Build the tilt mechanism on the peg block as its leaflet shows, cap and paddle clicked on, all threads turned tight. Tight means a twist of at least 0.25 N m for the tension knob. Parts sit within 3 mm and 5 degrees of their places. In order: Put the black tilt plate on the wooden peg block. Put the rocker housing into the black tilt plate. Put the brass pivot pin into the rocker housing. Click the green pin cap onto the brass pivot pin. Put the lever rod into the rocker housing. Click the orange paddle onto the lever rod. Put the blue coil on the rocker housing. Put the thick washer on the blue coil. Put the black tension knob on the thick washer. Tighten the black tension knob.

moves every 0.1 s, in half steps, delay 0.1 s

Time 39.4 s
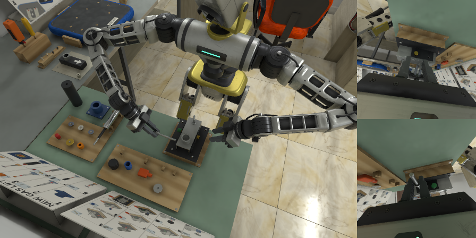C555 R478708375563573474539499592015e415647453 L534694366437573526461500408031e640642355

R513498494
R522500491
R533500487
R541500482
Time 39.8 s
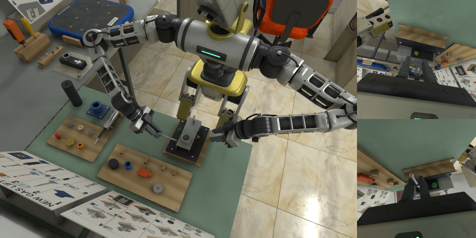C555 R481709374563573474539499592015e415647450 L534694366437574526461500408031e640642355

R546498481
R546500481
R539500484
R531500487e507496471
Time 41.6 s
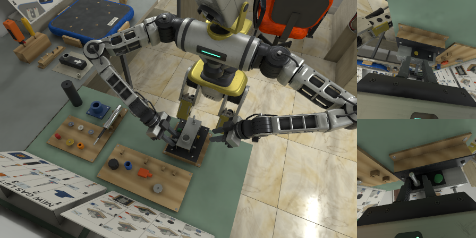C555 R498708367563573474539499592031e419648435 L534694366437573526461500408031e640642355

R486466498500500502500
R471452489501498506500
R454454470504498511515
R436474447506498513500
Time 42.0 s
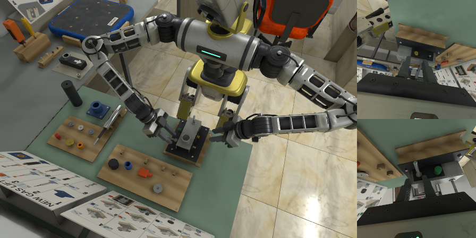C555 R493700365561575475538500592031e418645436 L534694366437573526461500408031e640642355

R423502429506496515500 L500500500
R418526418508496515500
R421542416507496517500e531506436
R424554421505496517500e538512431
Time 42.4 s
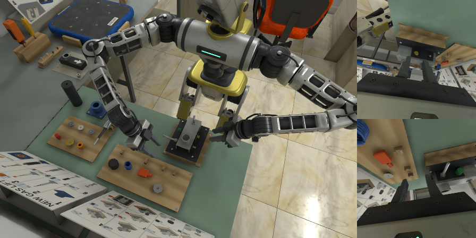C555 R477702350553582480536499593046e420643428 L534694366438574526461500408031e640642355

R436554435504498515500e536516443
R455548454504498513500
R474532473
hold
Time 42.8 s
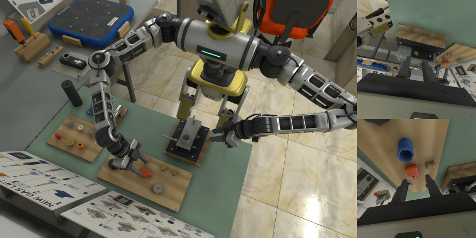C555 R465712337546588485533499594046e428646416 L534695366437574526461500408031e640642355

R496504497
hold
R500500500
R502506498500500502500
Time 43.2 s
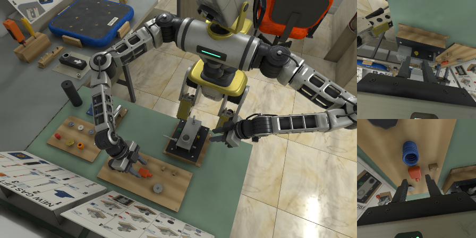C555 R464713337545588484534500594046e429647415 L534694366437573526461500408031e640642355

R501518496
R503528496
R500530498
R500524500
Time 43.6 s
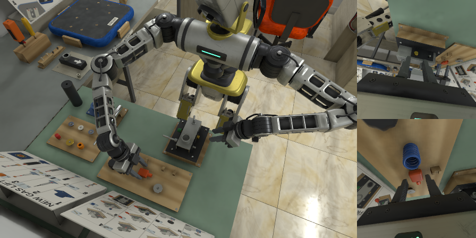C555 R465717336544588484534500594046e430649414 L534694366437574526461500408031e640642355

R500512500
R500504500
hold
R500502500500500500460
R500502500500500500460
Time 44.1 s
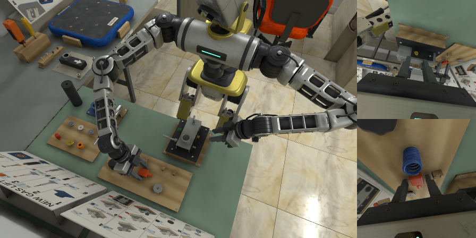C555 R465720336544588484534500594046e431651413 L534694366437573526461500408031e640642355

R500500500500500500460
R500500500500500500490
R500500500500500500490
R500500500500500500490
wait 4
R500488500
R500474502
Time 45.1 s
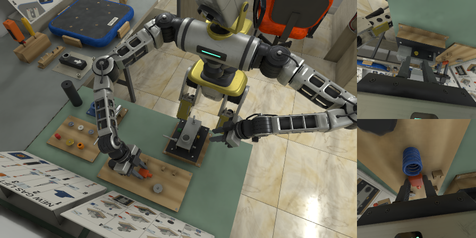C555 R465720336544588484534500594033e431651413 L534694366437573526461500408031e640642355

R500446512500502500500
R502422525
R506416550500502500500
R512428577500504500500
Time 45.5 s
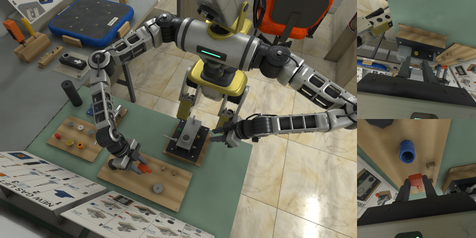C555 R465709339544588483534500594033e427645417 L534694366437573526461500408031e640642355

R516458602
R520488615502502498500e461478591
R524518615502502498500
R527532606502504498500
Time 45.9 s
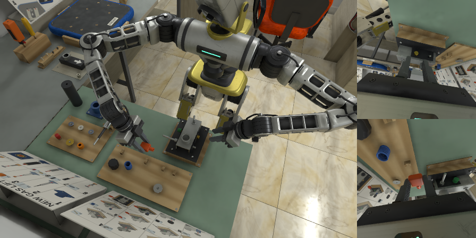C555 R468699359543588482537501593033e418638434 L534694366437573526461500408031e640642355

R525536581
R520528552
R510516524
hold
